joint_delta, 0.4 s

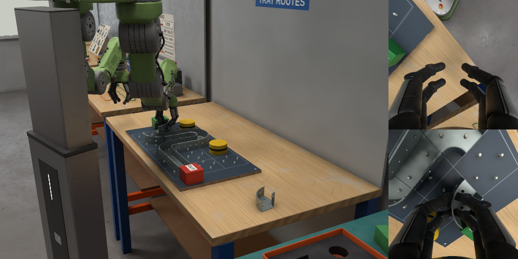R joints -43 18 29 57 135 130 57, 449 152 869, -1 3 -100, -48 88 3, 0, tips 18 -6 146, 18 6 146, -18 6 146, -18 -7 146. L joints 35 -24 76 63 115 153 20, 391 417 945, 0 0 -100, -50 87 0, 30, tips 18 23 146, 18 -23 147, -18 -23 147, -18 23 147. Torso joints 745. Base. Camera -660 -1224 1475, 64 69 -34, 73 -68 -2

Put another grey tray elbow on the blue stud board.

R500503482500518473517500t500520489i500471482m500469481r500529482 L500499500500500500500499t500500500i500500500m500500500r500500500 B500500500
